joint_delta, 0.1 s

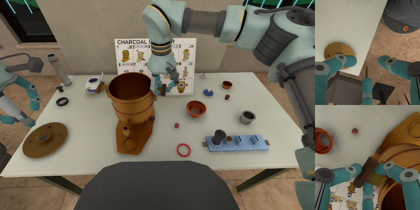R joints 104 13 -94 86 -114 114 133, 508 -27 216, -1 -5 -100, 14 99 -5, 24, tips 0 -19 146, 17 11 146, -17 11 146. L joints 130 67 -97 129 -105 129 -111, 315 310 308, 0 0 -100, -64 -76 0, 42, tips 0 29 146, 25 -14 146, -25 -15 146. Torso joints 255. Base. Camera 105 0 569, 67 -1 -74, -2 -100 0

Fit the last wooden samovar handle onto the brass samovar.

R491501499505495493508485t501512494i480493490m521491489 L500500500500500500500499t500500500i500500500m500500500 B500500500
